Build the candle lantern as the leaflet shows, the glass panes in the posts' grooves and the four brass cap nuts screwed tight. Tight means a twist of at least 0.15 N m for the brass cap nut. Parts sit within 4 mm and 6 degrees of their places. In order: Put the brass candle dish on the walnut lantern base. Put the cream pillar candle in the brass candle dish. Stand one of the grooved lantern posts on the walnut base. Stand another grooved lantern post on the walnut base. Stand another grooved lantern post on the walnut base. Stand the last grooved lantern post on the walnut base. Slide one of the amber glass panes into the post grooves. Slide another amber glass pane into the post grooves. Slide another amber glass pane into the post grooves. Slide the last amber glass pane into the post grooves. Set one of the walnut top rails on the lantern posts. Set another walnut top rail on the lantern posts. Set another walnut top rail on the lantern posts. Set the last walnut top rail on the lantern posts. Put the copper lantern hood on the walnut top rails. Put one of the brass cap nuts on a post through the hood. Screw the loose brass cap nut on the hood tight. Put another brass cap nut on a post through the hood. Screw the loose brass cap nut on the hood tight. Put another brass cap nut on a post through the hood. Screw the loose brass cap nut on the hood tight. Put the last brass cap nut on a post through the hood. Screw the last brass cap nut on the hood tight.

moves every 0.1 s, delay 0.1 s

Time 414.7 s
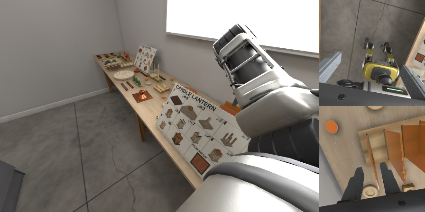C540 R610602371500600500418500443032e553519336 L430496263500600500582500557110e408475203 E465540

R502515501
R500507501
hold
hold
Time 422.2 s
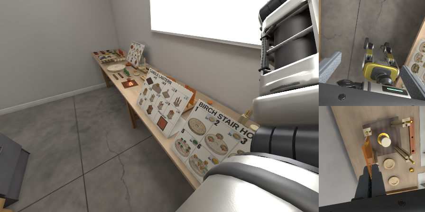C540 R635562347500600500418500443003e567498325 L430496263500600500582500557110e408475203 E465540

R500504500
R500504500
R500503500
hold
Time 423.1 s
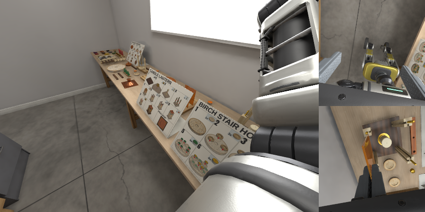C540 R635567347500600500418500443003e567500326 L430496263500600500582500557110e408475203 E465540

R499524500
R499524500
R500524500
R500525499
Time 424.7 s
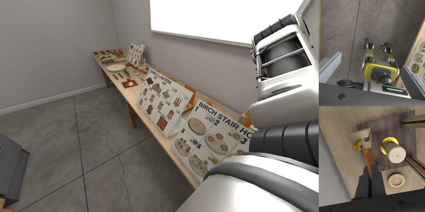C540 R635601347501600500418501443003e573513329 L430496263500600500582500557110e408475203 E465540

R500500500 L500498500
hold
hold
hold
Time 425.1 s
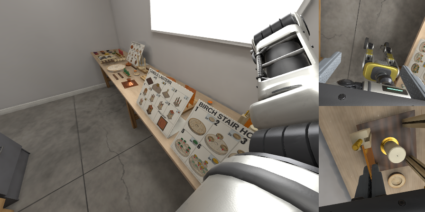C540 R635601347500600500418500443003e573512329 L430496263500600500582500557110e408475203 E465540

R500500500500500500529
hold
hold
hold
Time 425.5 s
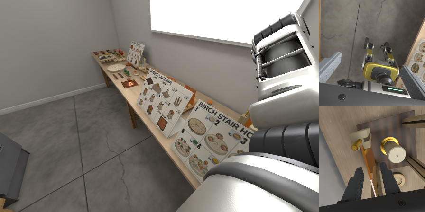C540 R635601347500600500418500443032e573512329 L430496263500600500582500557110e408475203 E465540

hold
R500490500
R500478501
R498466502 L500500500
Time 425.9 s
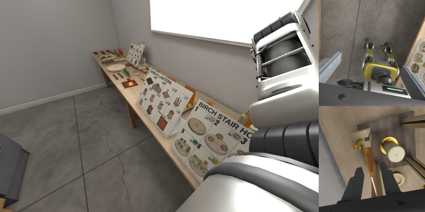C540 R635597347501600500418500443032e572510329 L430496263500600500582500557110e408475203 E465540

R496458503
R488457507
R477463513
R467475520
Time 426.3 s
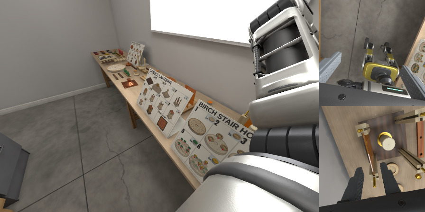C540 R630579351501600500418501443032e564503329 L430496263500600500582500557110e408475204 E465540

R461488524
R462496523499499501500
R466499520
R479500513
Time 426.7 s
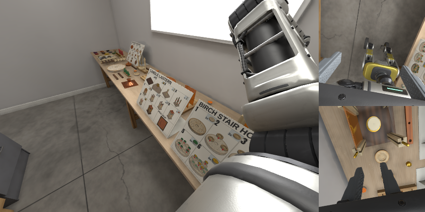C540 R614576360500600499418500443032e551501330 L430496263500600500582500557110e408475203 E465540

R492501505
hold
hold
R500500500
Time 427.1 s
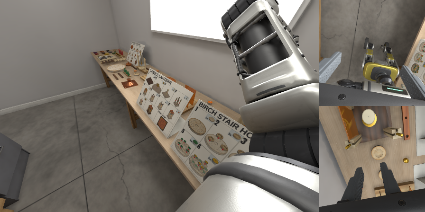C540 R612576361500600499418500443032e550501331 L430496263500600500582500557110e408475203 E465540

hold
B502500500
B510500500
B524500500
B538500500
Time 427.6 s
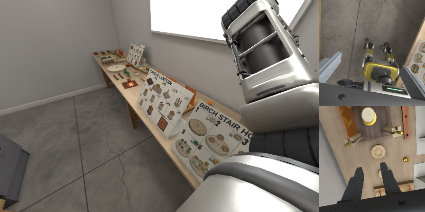C539 R611576362500600500418500443032e549501332 L430495262500600500582500557110e407475204 E465540

B549500501
B556500501
B561500500
B562500500
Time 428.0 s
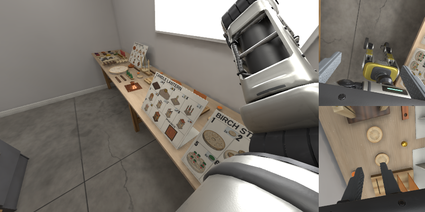C540 R612576361500600500418500443032e550501331 L430496263500600500582500557110e408475204 E465540

B559500501
B552500501
B542500500
B530500500
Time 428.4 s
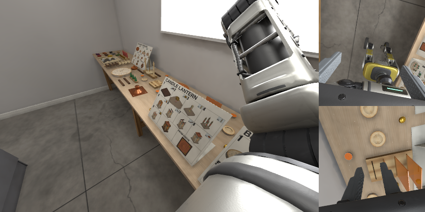C540 R612576361500600499418500443032e550501330 L430496263500600499582500557110e408475203 E465540

B517500500
hold
hold
hold
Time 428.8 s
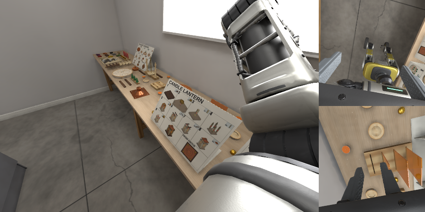C540 R612576361500600499418500443032e550501331 L430496263500600500582500557110e408475204 E465540

hold
hold
hold
hold
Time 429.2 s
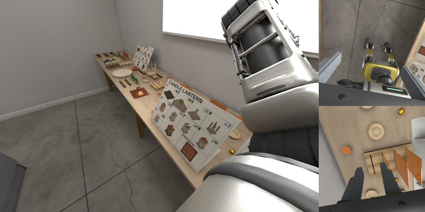C540 R612576361500600499418500443032e550501331 L430496263500600500582500557110e408475203 E465540

R488498507
R474498516
R463499523
R458503526
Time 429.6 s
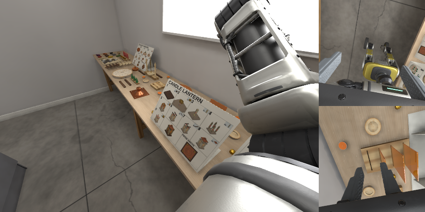C540 R602575367500600499418500443032e543502331 L430496263500600500582500557110e408475203 E465540

R461515525
R468527519
R482530511501501500500
R494526504
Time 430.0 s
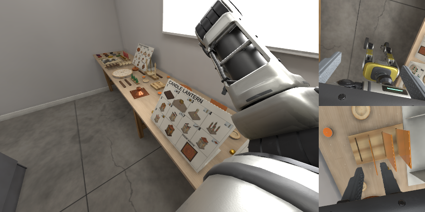C540 R589585375500600500418500443032e535508333 L430496263500600500582500557110e408475203 E465540

R499515501
R500505500
hold
hold
hold
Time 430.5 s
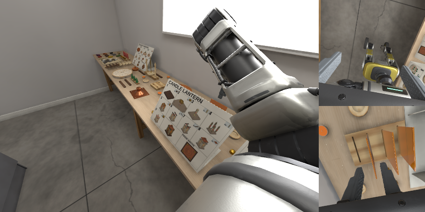C540 R589589376500600500418500443032e535510334 L430496263500600500582500557110e408475203 E465540

hold
R501501499
hold
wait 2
R501513501
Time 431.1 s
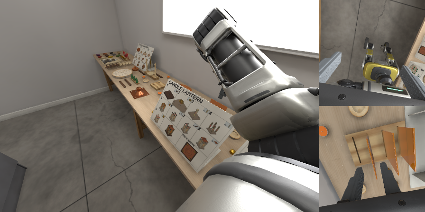C540 R589589375500600500418500443032e535510334 L430496263500600500582500557110e408475203 E465540

R502527502e508512505
R502536503
R502535503
R501527502
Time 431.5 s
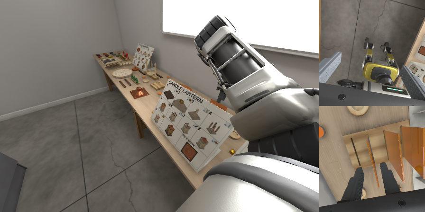C540 R589601376500600500418500443032e538517336 L430496263500600500582500557110e408475203 E465540

R501516501500500500500
R500507500
hold
hold
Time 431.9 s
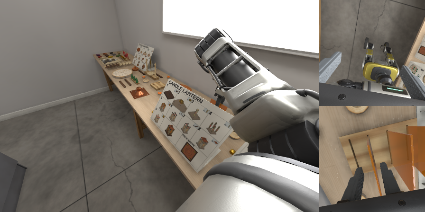C540 R590607377500600500418500443032e539520337 L430496263500600500582500557110e408475203 E465540

hold
R500500500500500500468
hold
hold
hold
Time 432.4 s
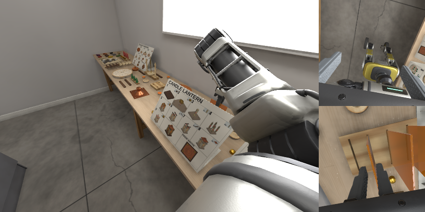C540 R590607377500600500418500443003e539520337 L430496263500600500582500557110e408475203 E465540

R500497500
R500491500
R500481500
R500472500
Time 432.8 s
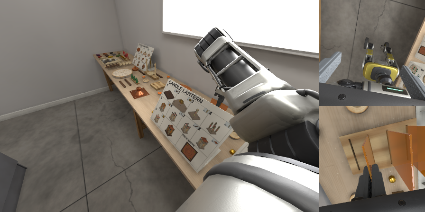C540 R590604377500600500418500443003e538517336 L430496263500600500582500557110e408475203 E465540

R500462500
R500452500
R500446500
R500445499
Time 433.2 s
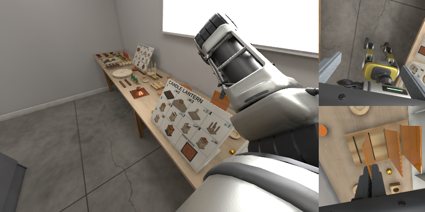C540 R590586377500600500418500443003e536508333 L430496263500600500582500557110e408475203 E465540

R501445498e501474489
R503446494e503474488
R506447488e503475487
R509450482e503475486
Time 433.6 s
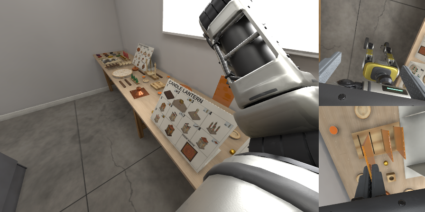C540 R591562375500600500418500443003e536497328 L430495263500600500582500557110e408475203 E465540

R513457474
R517466464
R519477459
R520488460
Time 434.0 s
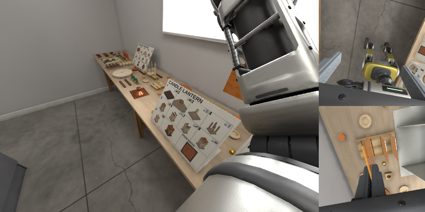C540 R597545362500600500418500443003e537487321 L430496263500600500582500557110e408475203 E465540

R515496470
R507500486
hold
hold
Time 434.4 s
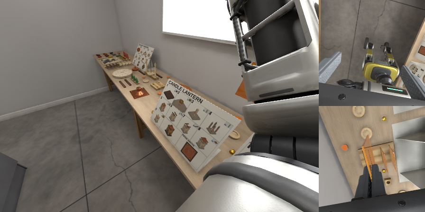C540 R602544352500600500418500443003e537485319 L430496263500600500582500557110e408475203 E465540

hold
B496500500
B487500500
B473500499
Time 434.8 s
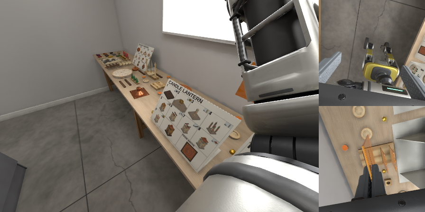C540 R602544352500600500418500443003e538485318 L430496263500600499582500557110e409475202 E465540

B460500499
B449500499
B442500499
B439500499
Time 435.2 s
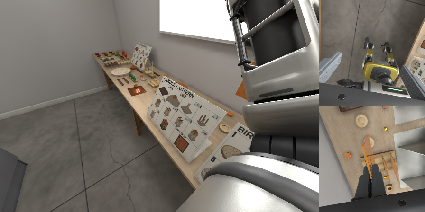C540 R602544352500600500418500443003e540485317 L430496263500600500582500557110e410475201 E465540

B439500499
B443500499
B450500499
B460500499
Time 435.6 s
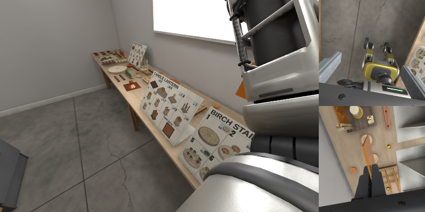C539 R602544352500600500418500443003e539485318 L430495263500600500582500557110e409475202 E465540

B472500499
B485500500
hold
hold
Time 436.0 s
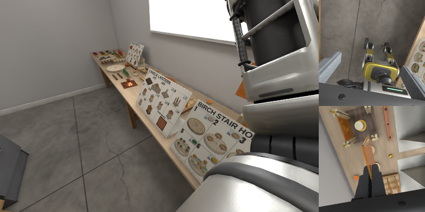C539 R602544352500600500418500443003e537485320 L430495263500600500582500557110e407475204 E465540

hold
hold
hold
hold
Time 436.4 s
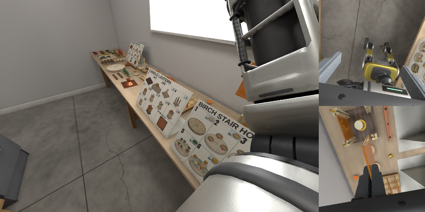C540 R602544352500600500418500443003e537485320 L430496263500600500582500557110e408475203 E465540

hold
R505498489
R511498477
R516498466
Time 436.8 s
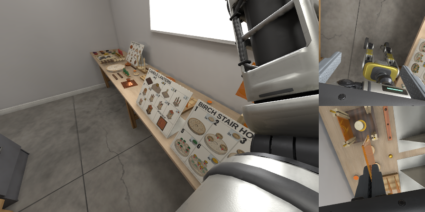C540 R603543349500600500418500443003e538483318 L430496263500600500582500557110e408475203 E465540

R519499460
R520501458e512488488
R519503461500499500500
R513509473
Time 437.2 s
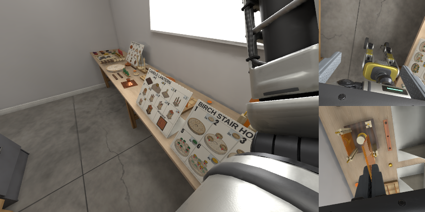C540 R611544332500600500418500443003e543479314 L430496263500600500582500557110e408475203 E465540

R506515487
R501511497
R500504500
hold
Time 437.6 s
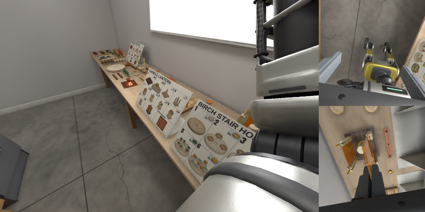C540 R614548327500600500418500442003e544479314 L430495263500600500582500557110e408475203 E465540

hold
hold
hold
R499499501
hold
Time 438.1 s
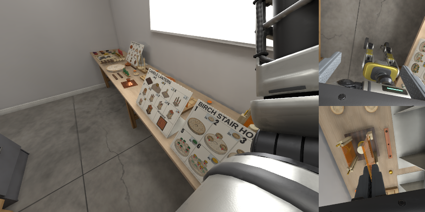C540 R614548327500600500418500443003e544479314 L430495263500600500582500557110e408475203 E465540

R499500501
hold
hold
hold
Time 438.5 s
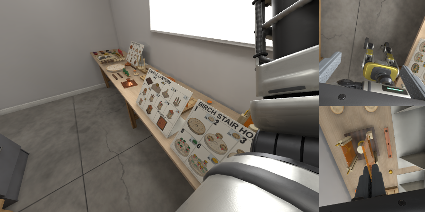C540 R614548327500600500418500443003e544479314 L430495263500600500582500557110e408475203 E465540

R495504507
R491509513
R493517511
R497522504
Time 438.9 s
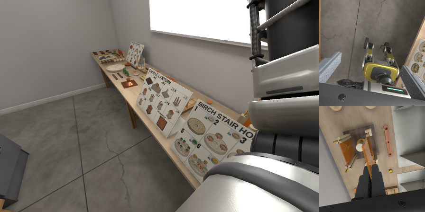C540 R611552331500600500418500442003e542481316 L430495263500600500582500557110e408475203 E465540

R500520500
R500514500
R499507500
hold
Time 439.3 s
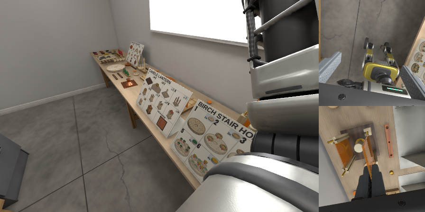C540 R611559331500600500418500442003e543483318 L430495263500600500582500557110e408475203 E465540

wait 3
R501499500
R501500500
R500503500
R500504500
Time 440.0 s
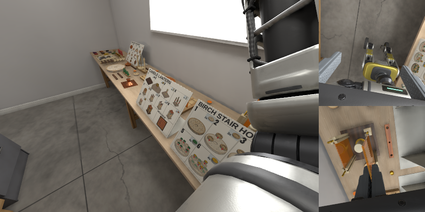C540 R611559331500600500418500443003e543483318 L430495263500600500582500557110e408475203 E465540

R500504500e502499500
R500504500e502499499
R500505500e502500500
R500505500
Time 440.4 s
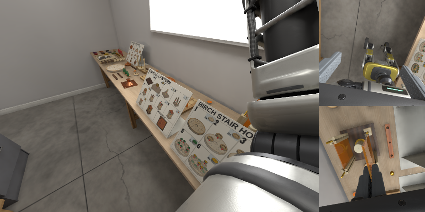C540 R611561331500600500418500443003e544483318 L430496263500600500582500557110e408475203 E465540

R500504500
R500504500
R500504500
R500503500
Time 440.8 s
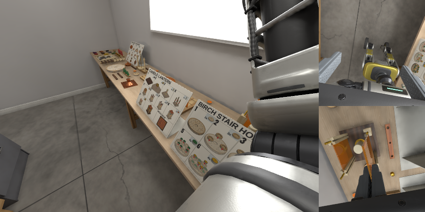C540 R611563331500600500418500443003e545484319 L430496263500600500582500557110e408475203 E465540

hold
hold
hold
R500508500
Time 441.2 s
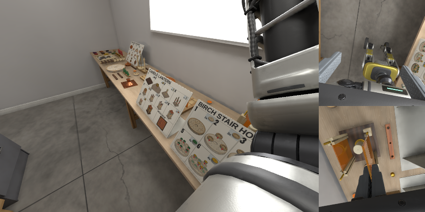C540 R611564331500600500418500443003e545484319 L430496263500600500582500557110e408475203 E465540

R500516500
R500522500
R500524500
R500525499
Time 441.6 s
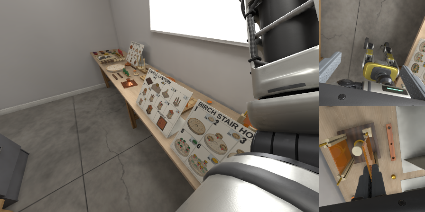C540 R611573331500600500418500443003e547486321 L430496263500600500582500557110e408475203 E465540

R500524500
R500524500
R499525500e510506504
R499525500e511506503
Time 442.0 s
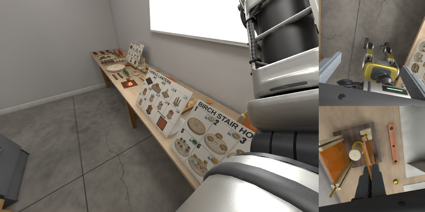C540 R611584331500600500418500443003e551490323 L430496263500600500582500557110e408475203 E465540

R500524500
R500524499
R500523500
R500522500
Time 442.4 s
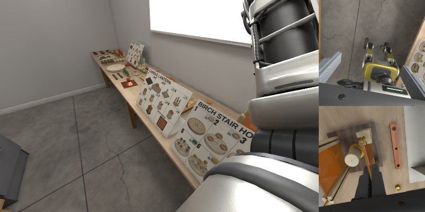C540 R611595331500600500418500443003e556494325 L430496263500600500582500557110e408475203 E465540

R500519500
R500514500
R500508500
hold
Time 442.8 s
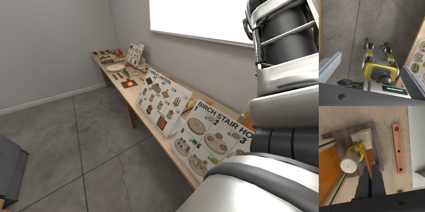C540 R611601331500600500418500443003e559497327 L430496263500600500582500557110e408475203 E465540

hold
R500500500
hold
R500501500500500500529
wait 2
